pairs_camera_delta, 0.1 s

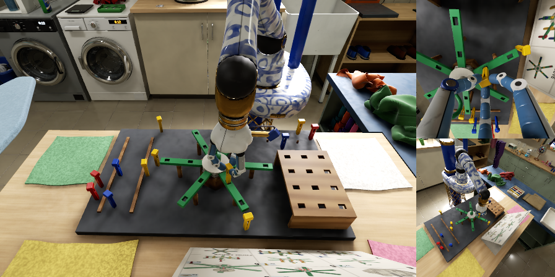R 53 69 597, 1 71 71, -55 60 -58, 16, tips 0 -17 147, 14 8 146, -14 7 147. Base. Camera 614, -1 -73 -69

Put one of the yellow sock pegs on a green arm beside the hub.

position x=+1 y=+13 z=+13 rotation rx=+0.3 ry=-0.4 rz=+0.2 grip=-15 thumb thumb_x=+0 thumb_y=+6 thumb_z=-2 index index_x=-6 index_y=-3 index_z=-3 middle middle_x=+8 middle_y=-5 middle_z=-4 | base forward=+0 left=+0 turn_left=+0.0
